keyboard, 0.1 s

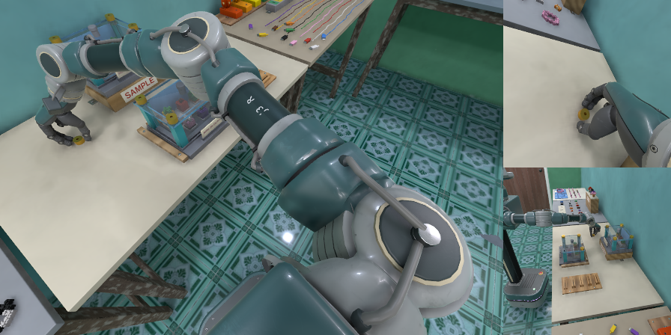R -476 441 382, 0 100 -1, -98 0 -19, 32, tips 15 23 125, 24 70 126, 7 71 125, -10 40 66, -22 39 59. Base. Head -41 57. Camera 455, 0 84 55, 100 0 0

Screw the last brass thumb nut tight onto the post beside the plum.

> r1 x7 thumb 0 5 0 index 0 -6 0 middle 0 -5 0
